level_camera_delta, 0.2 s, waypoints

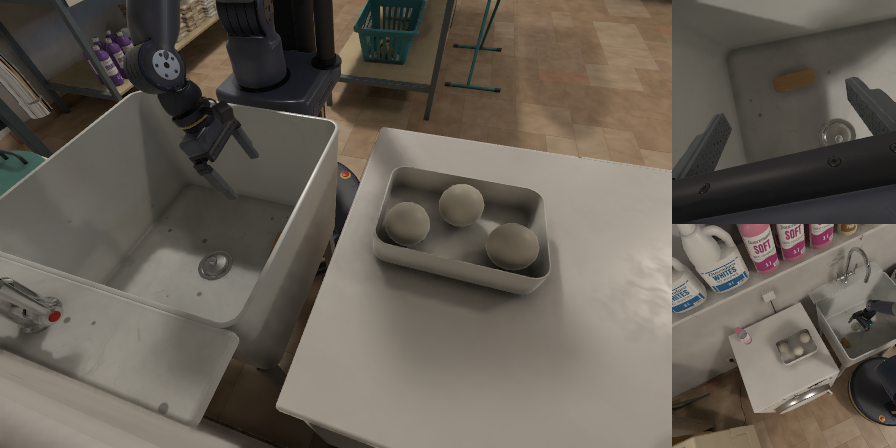R -210 443 477, 36 93 -7, -19 0 -98, 110. Camera 732, -3 79 61, 100 4 0

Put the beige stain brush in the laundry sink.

done
